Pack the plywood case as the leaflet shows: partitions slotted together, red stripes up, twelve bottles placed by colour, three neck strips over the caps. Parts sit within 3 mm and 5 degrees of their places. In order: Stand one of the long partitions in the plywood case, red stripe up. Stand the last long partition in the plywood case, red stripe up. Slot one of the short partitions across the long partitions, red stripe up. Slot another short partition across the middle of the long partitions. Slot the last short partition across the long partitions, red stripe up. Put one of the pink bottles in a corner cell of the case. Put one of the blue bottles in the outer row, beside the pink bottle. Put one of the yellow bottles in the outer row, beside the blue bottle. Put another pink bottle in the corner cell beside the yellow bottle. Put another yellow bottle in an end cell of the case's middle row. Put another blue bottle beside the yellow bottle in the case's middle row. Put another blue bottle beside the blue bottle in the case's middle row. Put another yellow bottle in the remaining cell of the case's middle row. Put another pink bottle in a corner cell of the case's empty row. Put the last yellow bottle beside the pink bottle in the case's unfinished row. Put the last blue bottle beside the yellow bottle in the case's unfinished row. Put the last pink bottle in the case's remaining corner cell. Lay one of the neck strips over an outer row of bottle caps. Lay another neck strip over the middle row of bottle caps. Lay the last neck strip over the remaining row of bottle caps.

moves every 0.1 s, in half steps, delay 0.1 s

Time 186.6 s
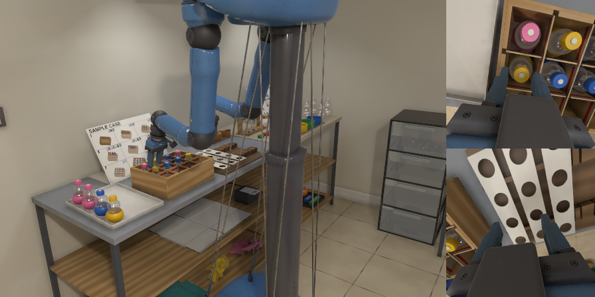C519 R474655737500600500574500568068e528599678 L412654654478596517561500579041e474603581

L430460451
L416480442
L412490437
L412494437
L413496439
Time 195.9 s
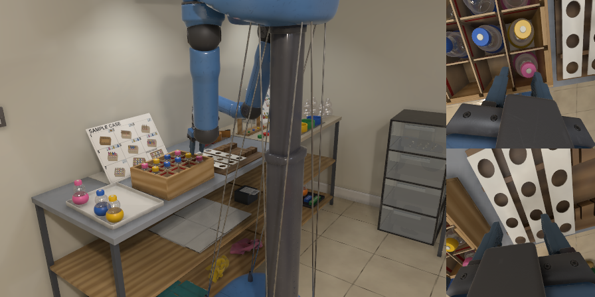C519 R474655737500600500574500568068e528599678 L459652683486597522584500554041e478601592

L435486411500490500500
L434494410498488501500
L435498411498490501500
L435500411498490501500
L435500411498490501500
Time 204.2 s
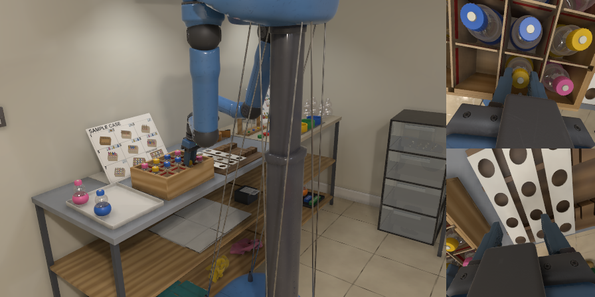C519 R474655737500600500574500568068e528599678 L451663674480597516561500579029e478602586

hold
L500502500500500500512
hold
hold
hold
L500494500
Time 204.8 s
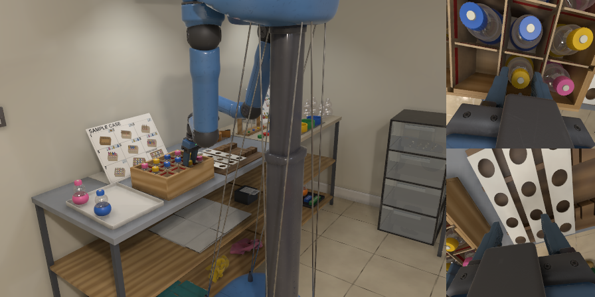C519 R474655737500600500574500568068e528599678 L451664674480597516561500579041e478602586

L500476500
L498454497
L485436484
L468432469499500498503
L446450451
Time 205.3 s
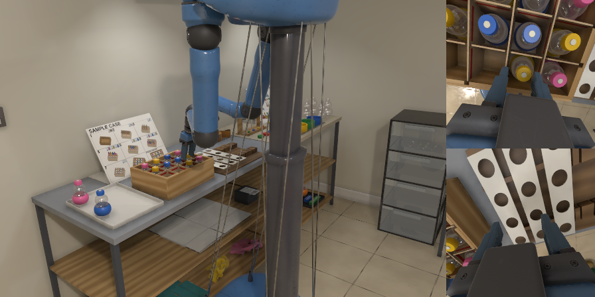C519 R474655737500600500574500568068e528599678 L448651670480597516561499579041e478603584

L430472433500500500500
L422486424
L422492424
L422496427
L422498427
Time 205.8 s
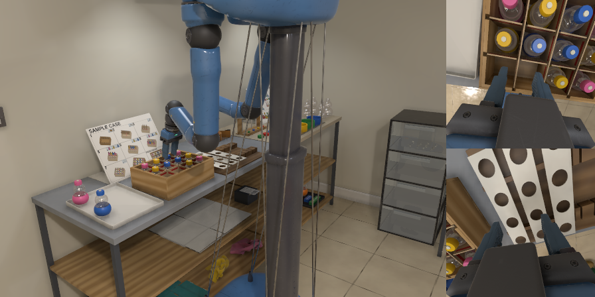C519 R474655737500600500574500568068e528599678 L429646653481597516561499579044e479603575

L421500425
L421500425
L421500425
L421500425
L421500425
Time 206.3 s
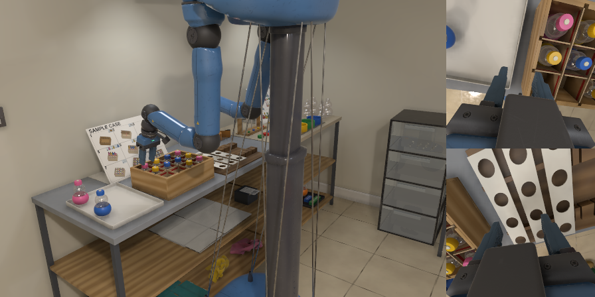C519 R474655737500600500574500568068e528599678 L407646632481597516561499579044e480603573

L421500425
L421502425
L421502425
L421506425
L421512425
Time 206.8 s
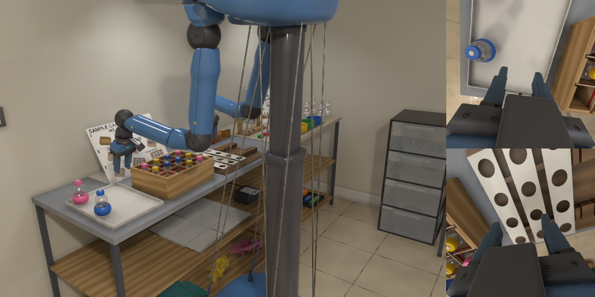C519 R474655737500600500574500568068e528599678 L383646609481597516561499579044e470603576

L424524430
L432536436
L452544456
L477544477
L494526492
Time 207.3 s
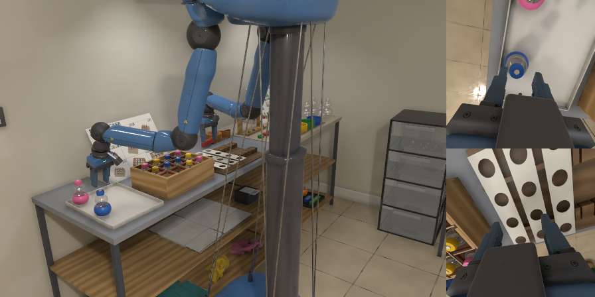C519 R474655737500600500574500568068e528599678 L368656595481597516561499579044e459601575

L499506498
hold
hold
L498514501501500502500
L500526500
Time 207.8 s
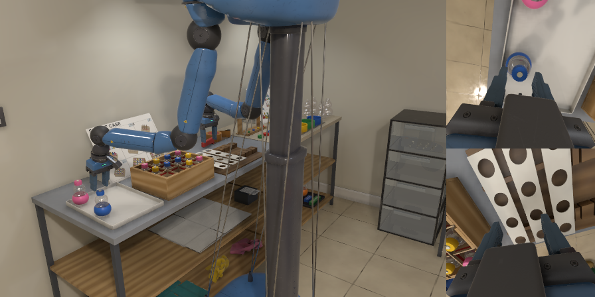C519 R474655737500600500574500568068e528599678 L368658595480597516561499579044e459601575

L502528499498500501500
L500522500
L500516500
L500508500501500502500
L500504500
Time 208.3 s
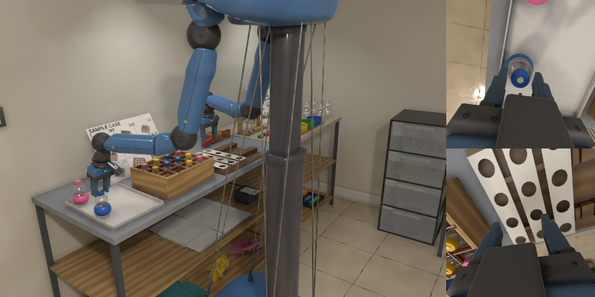C519 R474655737500600500574500568068e528599678 L368664595479596516561500579044e459601575

hold
hold
L500498500500500500483
hold
hold
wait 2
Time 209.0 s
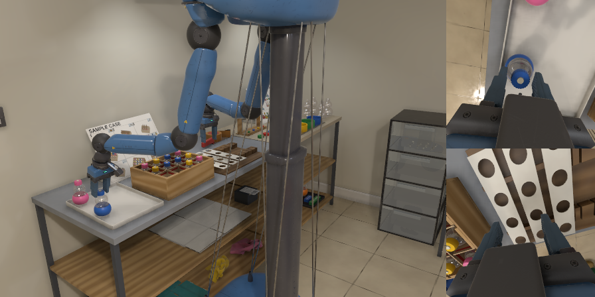C519 R474655737500600500574500568068e528599678 L368664595479596516561500579040e459601575

hold
hold
hold
L502478499
L503454500
L507428505
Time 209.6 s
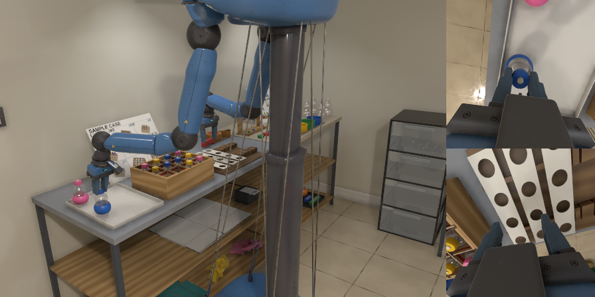C519 R474655737500600500574500568068e528599678 L368661595479596516561500579029e460601575

L514410512
L528410526
L546422542
L561440554
L571456561
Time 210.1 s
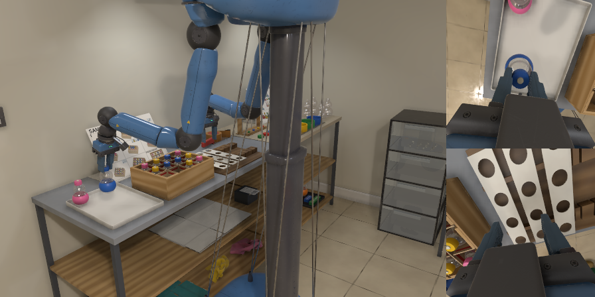C519 R474655737500600500574500568068e528599678 L378637604478596516561501579029e465602576

L576470567
L577482569
L579492570
L579496570
L579500570
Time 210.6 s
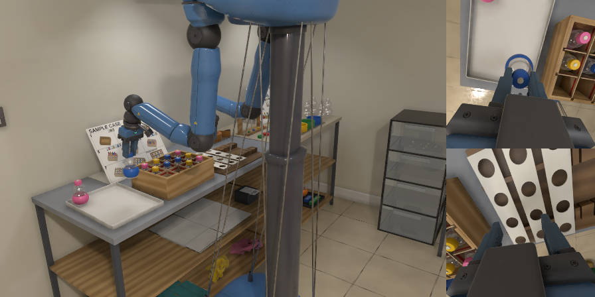C519 R474655737500600500574500568068e528599678 L399632623478596516561501579029e476603575

L580502569
L581500571
L581500571
L579500570
L579502570
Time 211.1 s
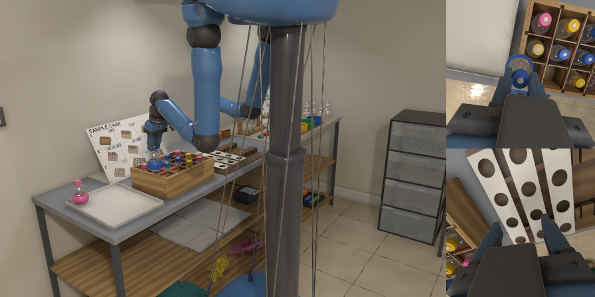C519 R474655737500600500574500568068e528599678 L421632642478596516561501579029e480603574

L579502570
L576502567
L562506556
L544508539
L520504520
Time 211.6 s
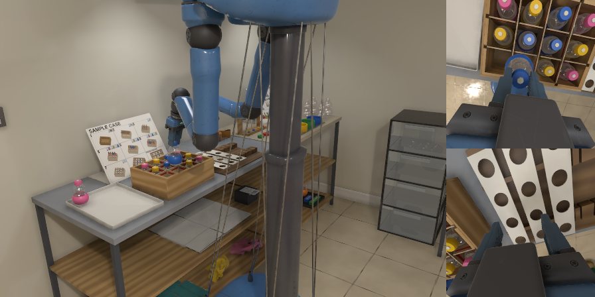C519 R474655737500600500574500568068e528599678 L439634658478596515561501579029e479603578

L507500505
hold
hold
L500518500
L500538500503500500500
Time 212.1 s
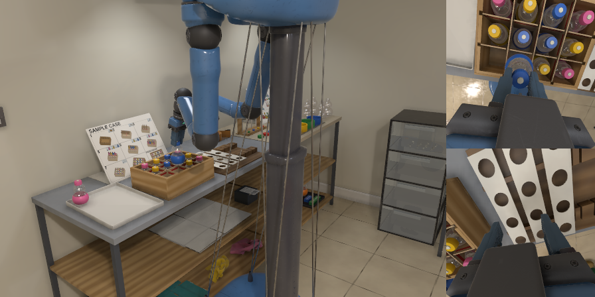C519 R474655737500600500574500568068e528599678 L440634659479596516561500579029e479603579

L502554499
L500562500
L500568500
L500570497
L502568499
